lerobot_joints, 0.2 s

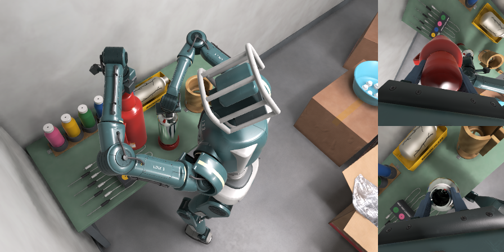R joints 101 16 -106 119 -98 96 -27, 367 -78 295, 26 -33 -91, -78 -63 1, 43. L joints 135 31 -97 86 128 -109 61, 402 142 607, 0 1 -100, 3 -100 -1, 70. Torso joints 458. Base. Camera -72 590 1444, 23 -48 -85, -87 -49 5
{"right_j1.pos": 101.2, "right_j2.pos": 15.9, "right_j3.pos": -105.8, "right_j4.pos": 119.0, "right_j5.pos": -97.5, "right_j6.pos": 96.3, "right_j7.pos": -26.9, "right_grip.pos": 39, "left_j1.pos": 135.4, "left_j2.pos": 31.2, "left_j3.pos": -97.0, "left_j4.pos": 86.2, "left_j5.pos": 128.4, "left_j6.pos": -109.2, "left_j7.pos": 60.5, "left_grip.pos": 64, "t1.pos": 458.0, "forward.pos": 0.0, "left.pos": 0.0, "turn_left.pos": 0.0}

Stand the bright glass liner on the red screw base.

{"right_j1.pos": 101.1, "right_j2.pos": 15.9, "right_j3.pos": -105.8, "right_j4.pos": 119.0, "right_j5.pos": -97.6, "right_j6.pos": 96.2, "right_j7.pos": -26.9, "right_grip.pos": 60, "left_j1.pos": 135.4, "left_j2.pos": 31.2, "left_j3.pos": -97.0, "left_j4.pos": 86.1, "left_j5.pos": 128.4, "left_j6.pos": -109.2, "left_j7.pos": 60.5, "left_grip.pos": 55, "t1.pos": 458.2, "forward.pos": -0.2, "left.pos": -0.1, "turn_left.pos": 0.0}
